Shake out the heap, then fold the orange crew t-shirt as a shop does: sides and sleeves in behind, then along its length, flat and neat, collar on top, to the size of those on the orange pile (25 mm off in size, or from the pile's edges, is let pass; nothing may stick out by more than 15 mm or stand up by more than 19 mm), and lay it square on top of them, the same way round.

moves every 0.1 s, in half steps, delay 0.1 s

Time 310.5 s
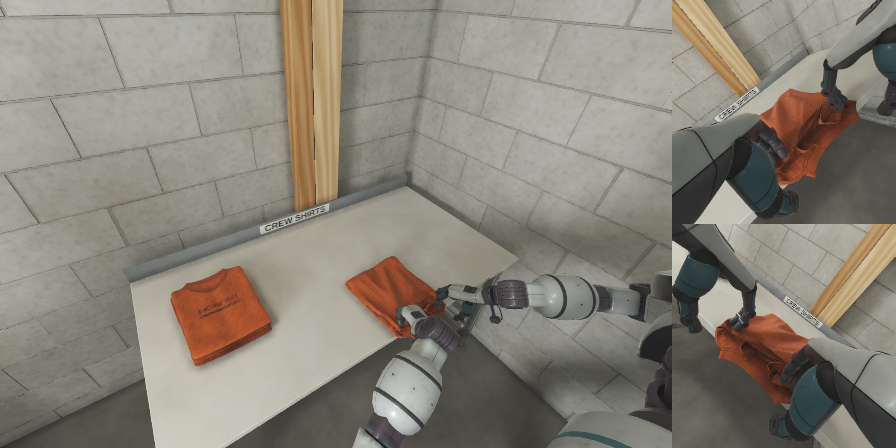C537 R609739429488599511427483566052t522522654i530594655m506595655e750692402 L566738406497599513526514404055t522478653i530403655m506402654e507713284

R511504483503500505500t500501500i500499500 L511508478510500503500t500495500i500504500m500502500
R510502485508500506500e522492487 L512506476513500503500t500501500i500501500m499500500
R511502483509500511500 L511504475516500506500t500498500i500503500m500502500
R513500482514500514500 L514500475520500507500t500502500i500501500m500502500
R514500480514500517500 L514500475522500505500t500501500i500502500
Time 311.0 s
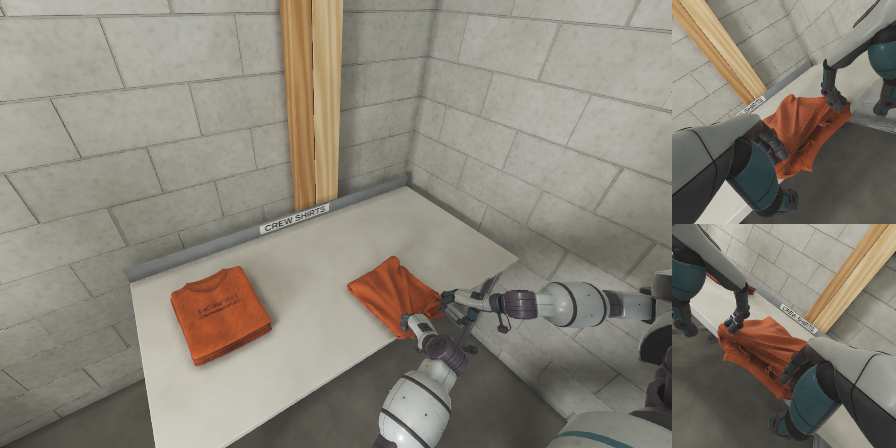C537 R611740426481597517429474565051t522522654i530593655m506594655e756690398 L569738401493596525525526407051t522476653i530406655m506405654e508716274

R511498483514500517500 L512498479520500507500t500501500i500501500m500502500e508508454
R510496485514500514500i500499500m500499500 L510498482519500506500e507506461
R508496488509500511500 L507498485515500504500t500497500i500502500
R505498491506500508500 L508500488510500503500t500499500i500501500
R503498497 L505498494506500502500
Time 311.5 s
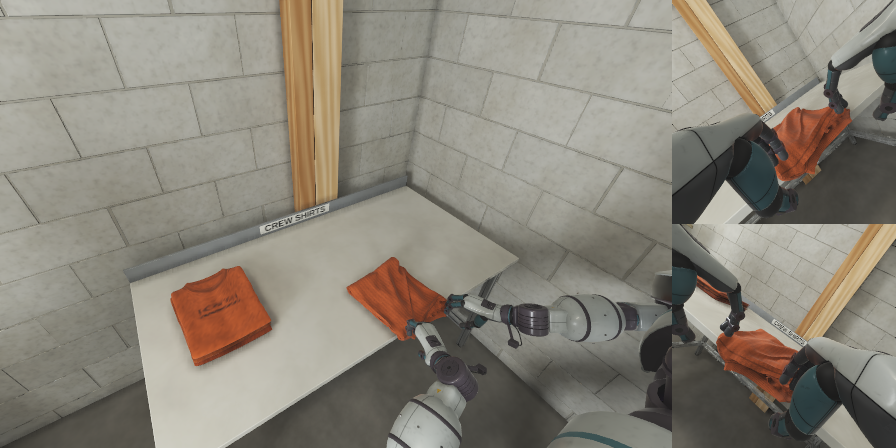C537 R613738422469591528433458561050t522522654i530593655m506593655e763691390 L571737396490591541523542412048t522476653i530408655m506407654e510718263

R501500498503500503500
R500500500
hold
hold
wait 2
R502502501502500501500i500501500m500501500 L499502502504498501500t500501500i500499500
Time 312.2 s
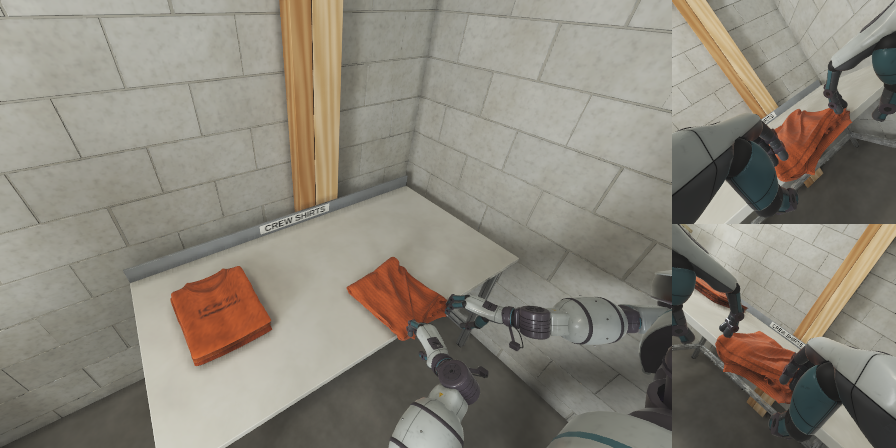C537 R613738422467590530433456560050t522522654i530592655m506593655e764691388 L572737396489590542523544413048t522476653i530408655m506407654e510718261

R502502504505502504500t500499500i500502500m500502500 L500504503507498504500t500502500i500498500m500499500
R503504505509504508500t500498500m500502500 L503506503510496506500
R503504505512504510500t500499500m500501500 L503506503513494506500m500498500
R503506505512504510500t500497500i500503500m500503500 L502508504515494507500t500501500i500499500
R502504507514504512500t500499500i500501500m500501500 L502508504515496507500t500502500i500499500
